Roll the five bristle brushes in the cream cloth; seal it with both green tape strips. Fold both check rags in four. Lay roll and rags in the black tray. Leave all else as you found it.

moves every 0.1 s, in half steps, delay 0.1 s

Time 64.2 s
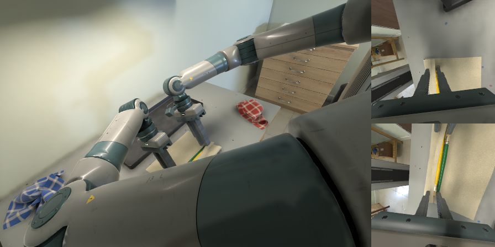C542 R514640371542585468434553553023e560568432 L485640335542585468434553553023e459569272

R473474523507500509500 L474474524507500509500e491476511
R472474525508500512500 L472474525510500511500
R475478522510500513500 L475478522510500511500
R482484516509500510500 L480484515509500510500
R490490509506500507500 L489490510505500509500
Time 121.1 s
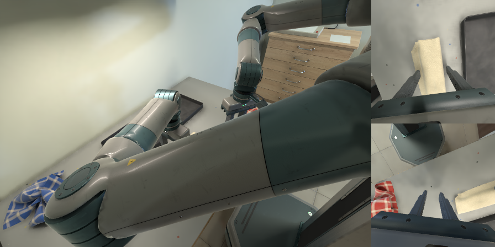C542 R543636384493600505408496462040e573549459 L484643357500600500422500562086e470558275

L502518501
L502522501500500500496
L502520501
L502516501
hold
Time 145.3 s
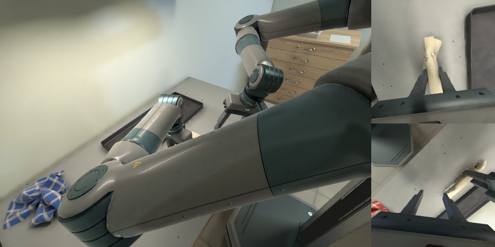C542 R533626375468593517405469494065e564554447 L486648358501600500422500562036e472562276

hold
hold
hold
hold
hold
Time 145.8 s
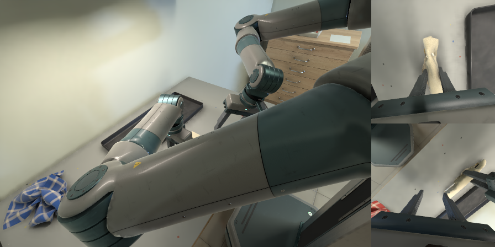C542 R533626375468593517405469494065e564554447 L486648358501600500422500562036e472562276

hold
hold
hold
hold
hold
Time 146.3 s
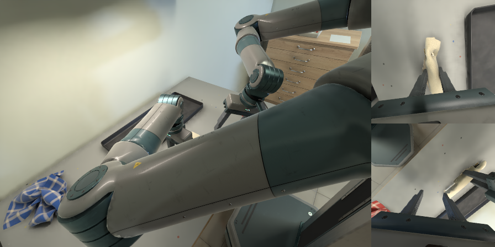C542 R533626375468593517405469494065e564554447 L486648358501600500422500562036e472562276

hold
hold
hold
hold
hold
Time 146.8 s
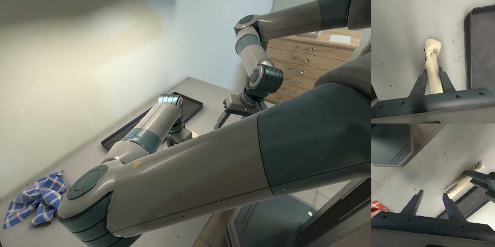C542 R533626375468593517405469494065e564554447 L486647358501600500422500562036e472562276

hold
hold
hold
hold
hold
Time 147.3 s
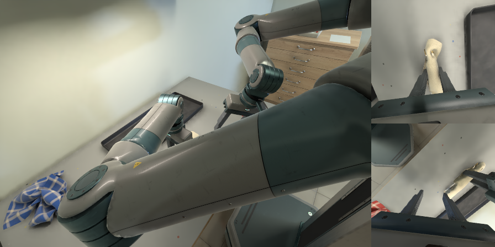C542 R533626375468593517405469494065e564554447 L486647358500600500422500562036e472562276

hold
hold
hold
hold
hold
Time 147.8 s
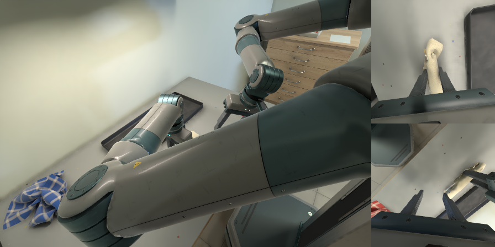C542 R533626375468593517405469494065e564554447 L486647358501600500422500562036e472562276

hold
hold
hold
L502502501
hold
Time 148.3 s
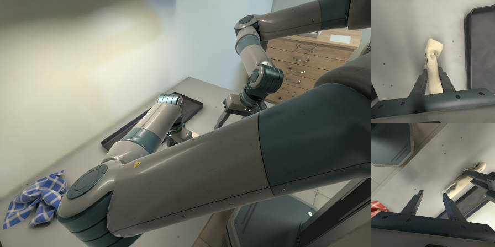C542 R533626375468593517405469494065e564554447 L486647358501600500422500562035e472562276

hold
hold
hold
hold
hold
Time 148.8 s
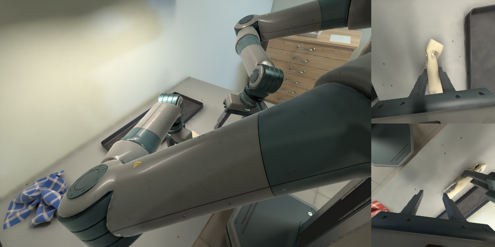C542 R533626375468593517405469494065e564554447 L486647358501600500422501562035e472562276

hold
hold
hold
hold
hold
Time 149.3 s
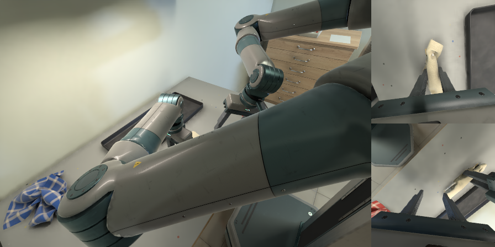C542 R533626375468593517405469494065e564554447 L486647358501600500422500562035e472562276

hold
hold
hold
hold
hold
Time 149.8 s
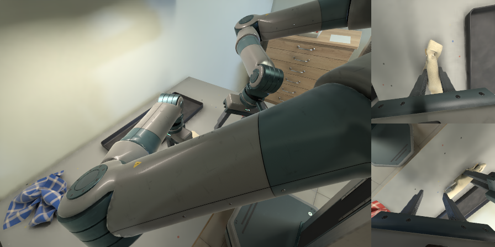C542 R533626375468593517405469494065e564554447 L486647358500600500422500562035e472562276

hold
hold
hold
hold
hold
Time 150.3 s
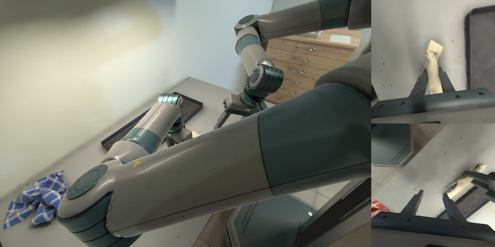C542 R533626375468593517405469494065e564554447 L486647358501600500422500562035e472562276

L502502501499500502490
L502498501499500502490
L502500501502500501490
L503500499500500500490
L503500499500500500490
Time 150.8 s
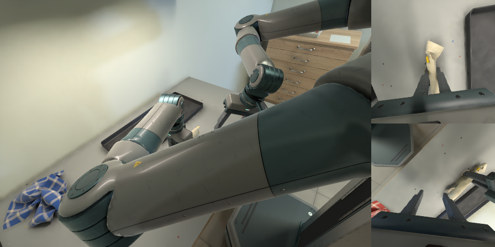C542 R533626375468593517405469494065e564554447 L486647358500600500422500562022e472562276

L503500499500500500490
L502500501500500500500
hold
L503500499500500500515
L503500499500500500507
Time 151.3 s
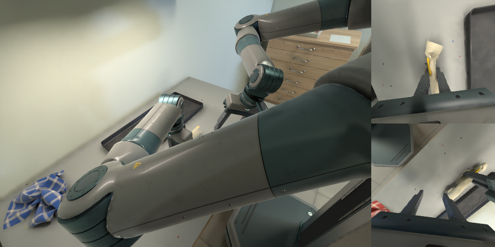C542 R533626375468593517405469494065e564554447 L486647358500600501422500562021e472562276

L503498499499500502527
L502494501
L502494501499500502540
L502494501500500500540
L502496501500500500540
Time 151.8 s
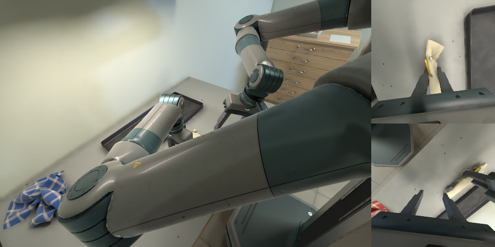C542 R533626375468593517405469494065e564554447 L486647358500600500422500562029e472562276

L502496501500500500540
L502498501500500500538
hold
hold
hold
